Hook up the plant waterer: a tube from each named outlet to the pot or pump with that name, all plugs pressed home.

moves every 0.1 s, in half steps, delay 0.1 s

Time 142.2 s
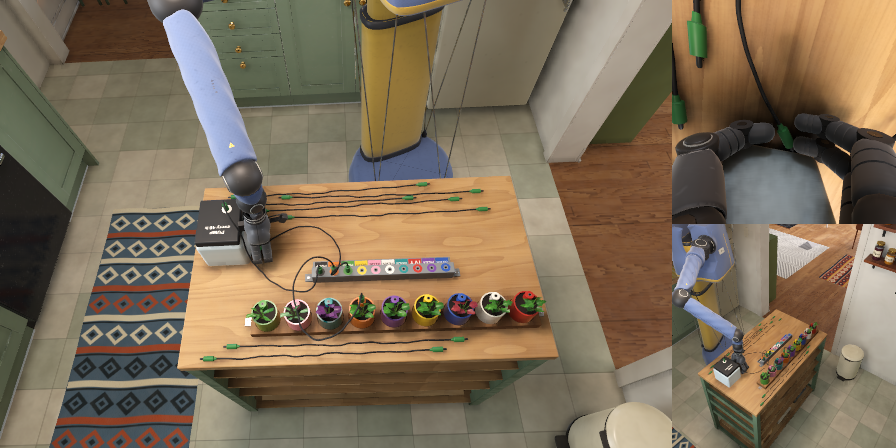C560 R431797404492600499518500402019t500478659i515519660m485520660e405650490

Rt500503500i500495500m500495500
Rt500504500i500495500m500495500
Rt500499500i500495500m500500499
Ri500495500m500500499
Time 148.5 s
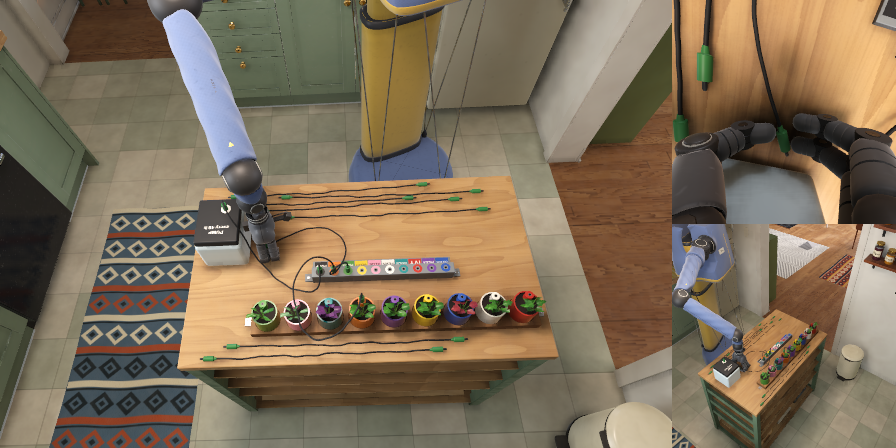C560 R437797405501600500518500402018t500479658i515519660m485520660e405650491

R496496501500490500500
R490496499500482500500t500504500i500496500m500496500
R492496499500488500500t500505500i500495500m500495500
Ri500495500m500495500
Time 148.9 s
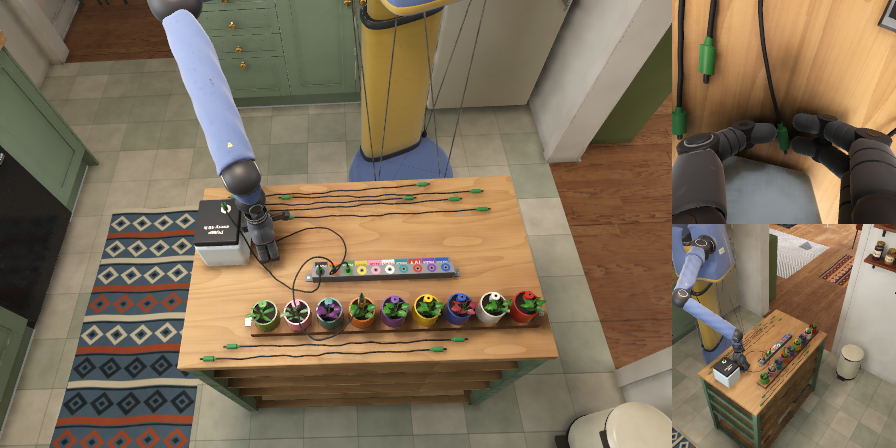C560 R436797404501600500526500404014t500481659i515518660m485518660e405650491

Rt500501500i500495500m500495500
Rt500498500i500495500m500501500
Ri500495500m500501500
Ri500495500
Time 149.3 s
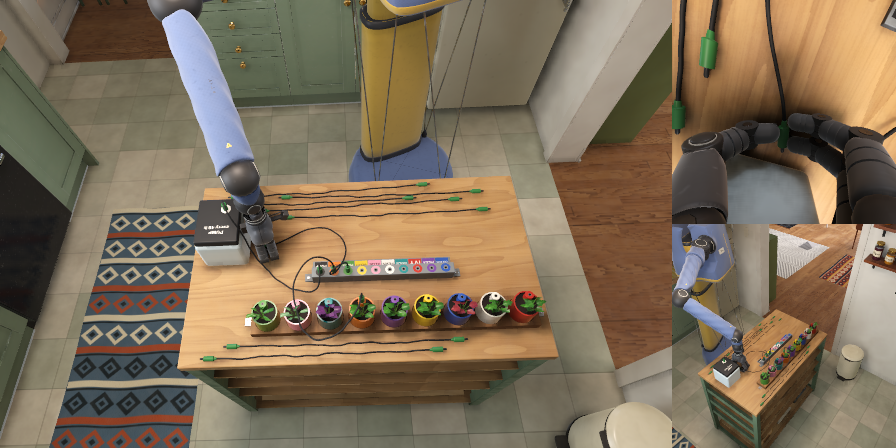C560 R436797404501600500527500404009t500482659i515512660m485515660e405650491

Ri500495500
Ri500495500
Ri500495500
Rt500504498i500498498m500497498
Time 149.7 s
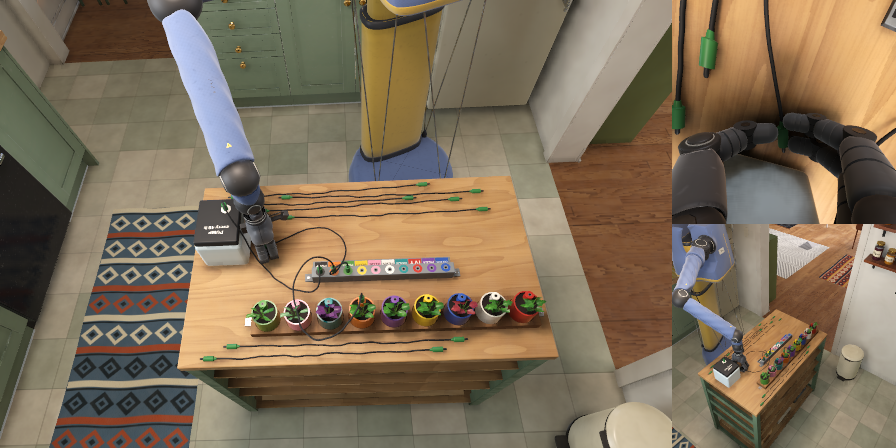C560 R436797404501600500527500404008t500481659i515507660m485516660e405650491

Rt500505498i500498498
hold
R502500502m500497499
R502502502t500504498
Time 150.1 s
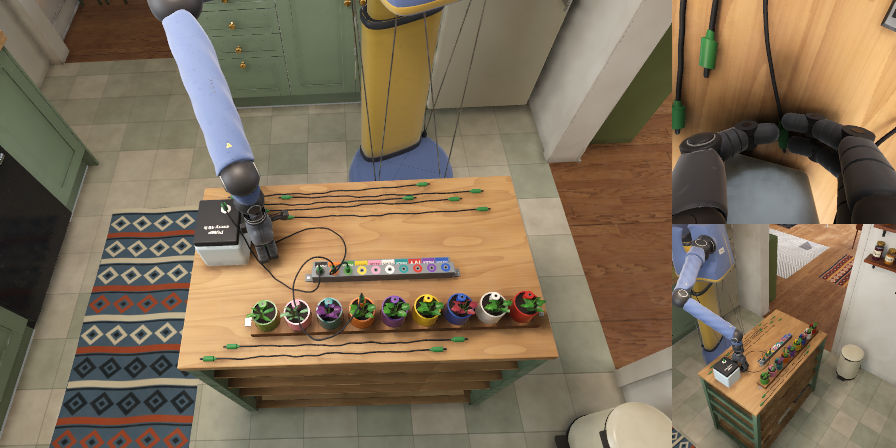C560 R436797404501600500527500404005t500483658i515507660m485515659e405651490

Rt500503499
hold
hold
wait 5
R504476503506502501500e513492480
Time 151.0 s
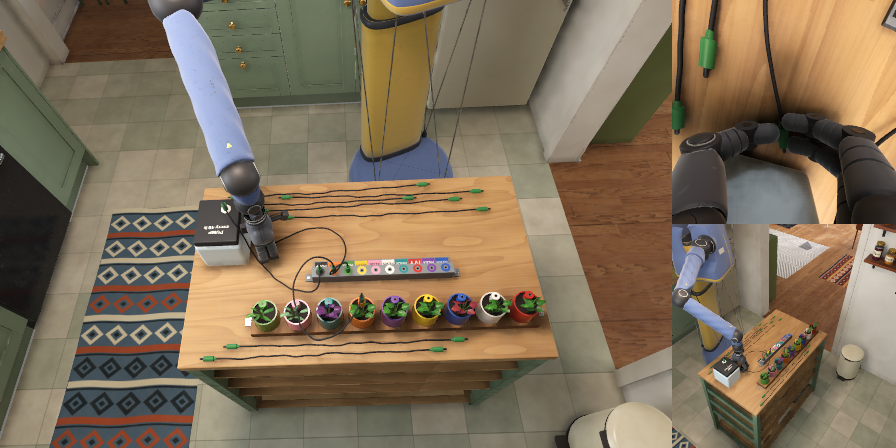C560 R436797404501600500527500404005t500483658i515507660m485515659e405651490

R506450501512504498500e513490480
R510424485515512480500e508492489
R514410472514520462500t500504498i500496498m500497499e503494492
R521404452506526446500e500492502
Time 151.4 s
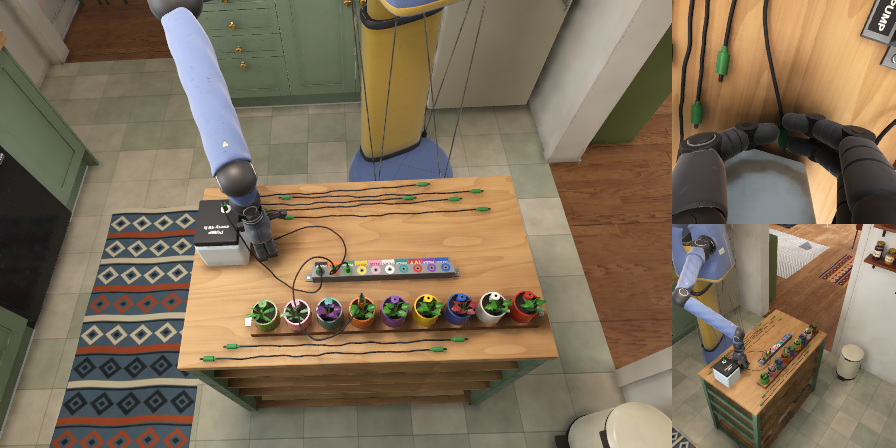C560 R437786402511599508521506402005t500483658i515507660m485515660e405647490

R525406437497528435500t500505498m500496499e497498506
R522406428490524430500
R519406424485520431500t500506497i500494497m500495498
R516404428483516437500
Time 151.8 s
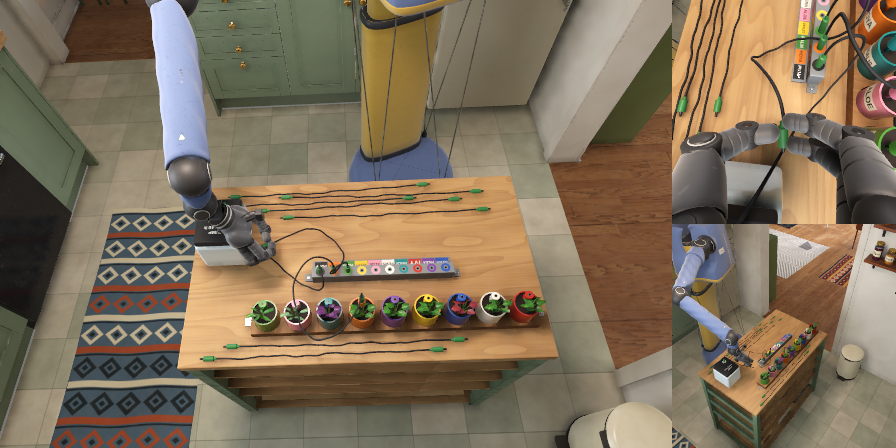C560 R443766388556583500504497400005t500483658i515507660m485514660e403647492

R516402432480514443500t500507496i500493496m500495497
R511402437477510450500
R508404443476506456500t500508496i500492496m500494497
R508406447475504462500
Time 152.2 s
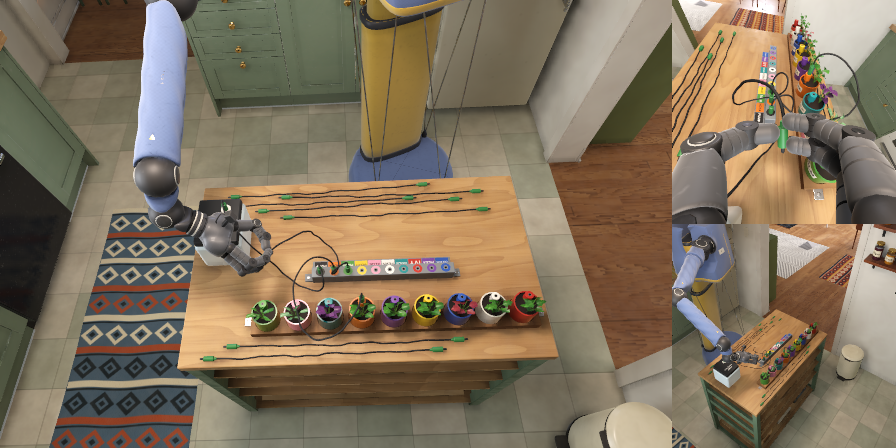C560 R446745372582554484492484402004t500483658i515507661m485513659e402650494

R507412450474504470500t500509495i500492495m500493497
R505412452473504476500e501522506
R504412454471506480500t500511495i500491495m500493497e499520510
R504412456470508482500
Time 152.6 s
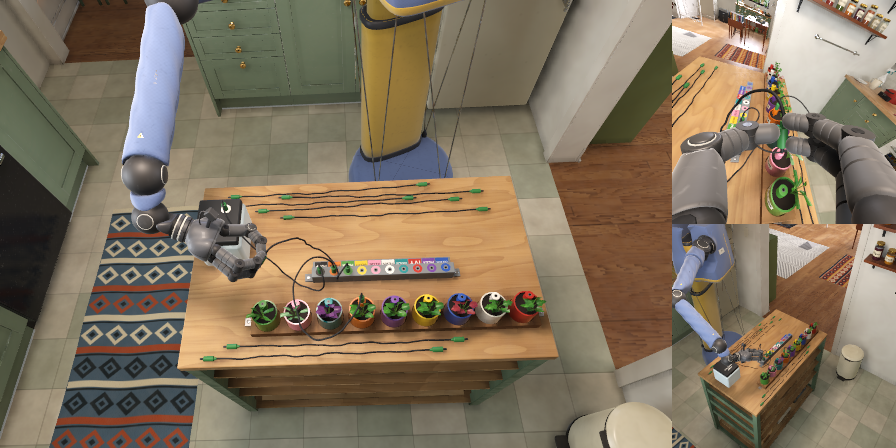C560 R447726361591534475486468406004t500484658i515507661m485513659e400652497

R503422464474510484500t500511494i500489494m500492496
R502436470477514489500t500512493m500491496
R502440472479516489500
R502440474481514489500t500513492i500487492m500490495
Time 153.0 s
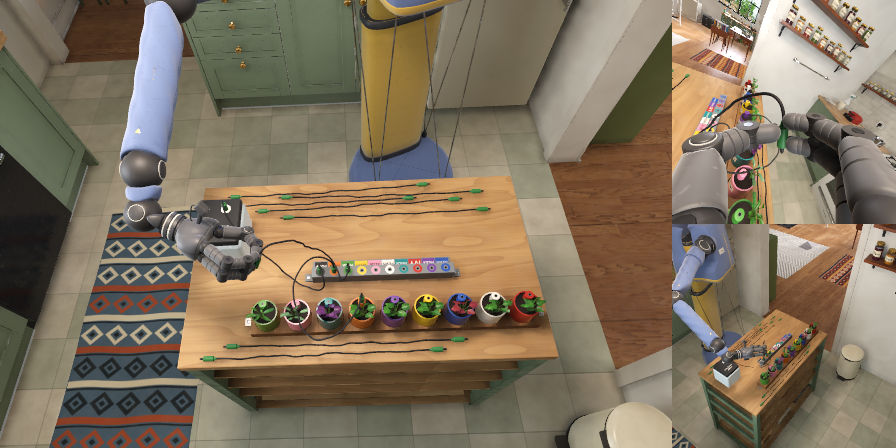C560 R448711352591520463476454415003t500484659i515508662m485513660e398655502

R501454476485516492500
R503468478487522492500
R505476482489526490500t500514491i500486491m500489494
R504476484491526491500
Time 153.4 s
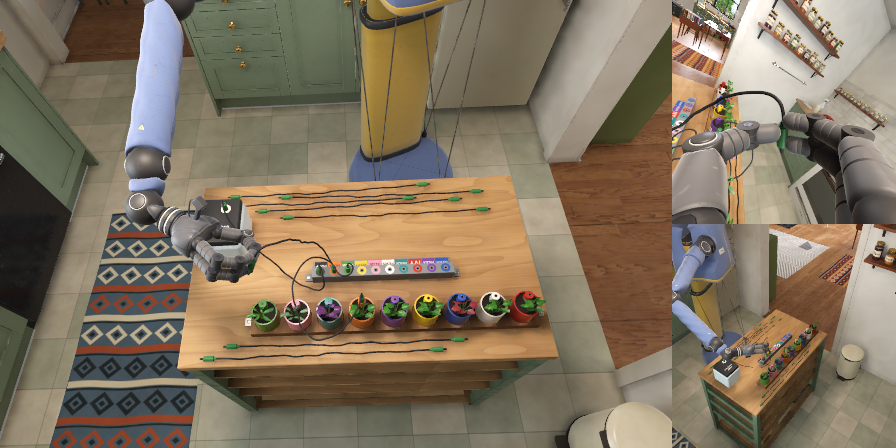C560 R448703346586511450462447424003t500484659i515508662m485513660e396656506

R504480484491526491500t500515491m500488494
R506500487492534487500
R508520487494544483500t500516490i500485490m500488493
R507536493499550480500
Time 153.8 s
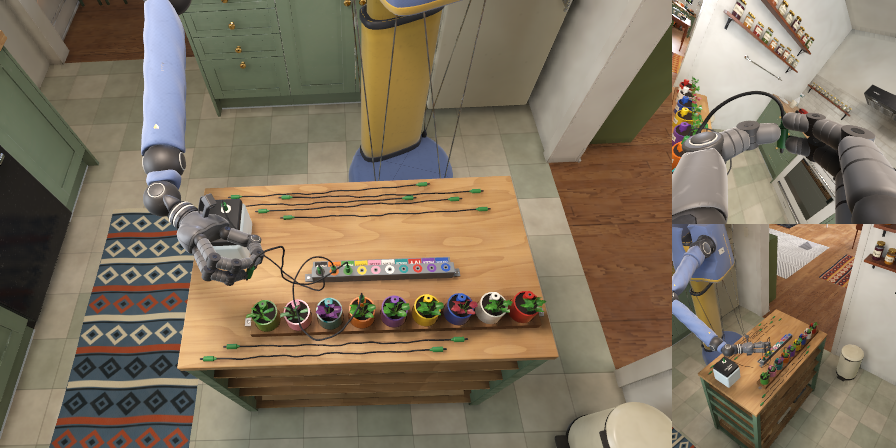C560 R448702341569500428438448441003t500484659i515508662m485513660e394655509

R506550501503556476500t500517489i500484490m500487493
R503568510505558477500
R499582520510560475500t500518488i500483489m500486492
R494596525512560473500
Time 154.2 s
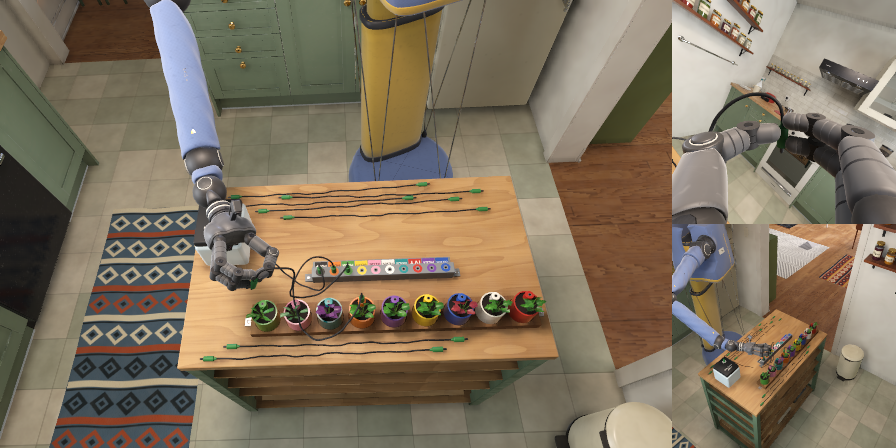C560 R448714341538494408414462467003t500484659i515508662m485513660e394660511

R490608531512558471500e523590493
R485616534510552469500t500519487i500482488m500485491e529602494
R483614532506544469500e537616497
R484614528504536472500e540616500
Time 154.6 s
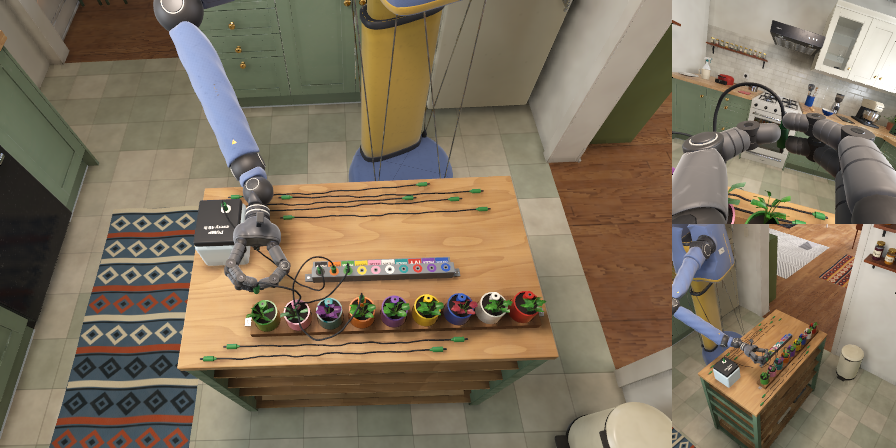C560 R443738347498499400401484502003t500485659i515508662m485513660e399679511

R487598520501524478500t500521487i500481488m500484491e540600500
R492576513498512486500e534578501
R499554508497504493500t500521485i500480487m500483490e528560500
R501532504498500498500e518536499
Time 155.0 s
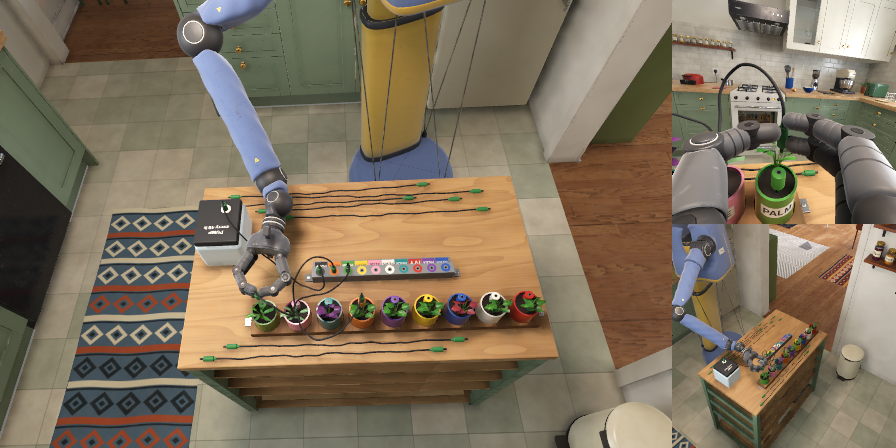C560 R439759350484500401401500516003t500485659i515508662m485513660e405695512

Rt500522484i500479486m500481489
hold
Rt500523483i500478485
R502496502
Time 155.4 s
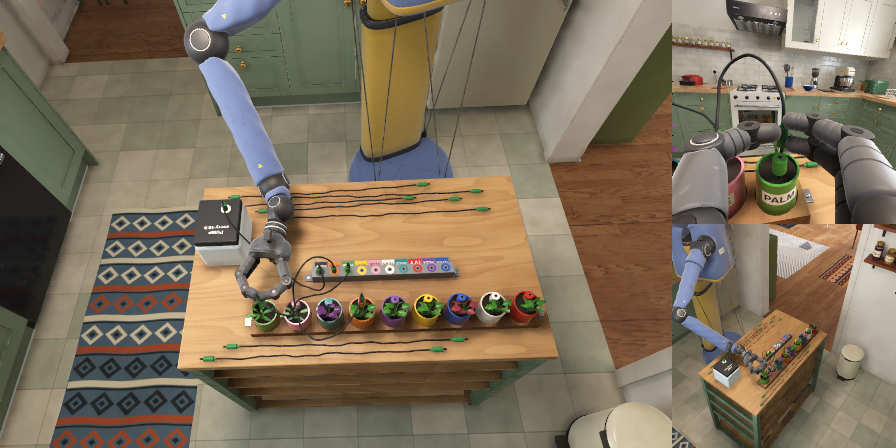C560 R439761350484500401401500516003t500485660i515508662m485513660e406697512

R502498502498500500500t500524483i500477485m500480488
R504502503494500501500
R505506505493500503500
R505508505t500525482i500477484
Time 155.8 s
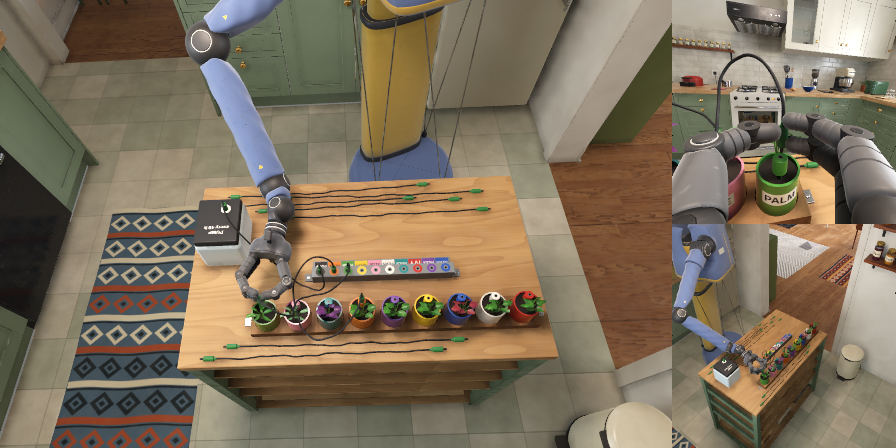C560 R440762350484497401401500516002t500485660i515507662m485512661e408700512

R502506502
R500506502
R502504502
hold
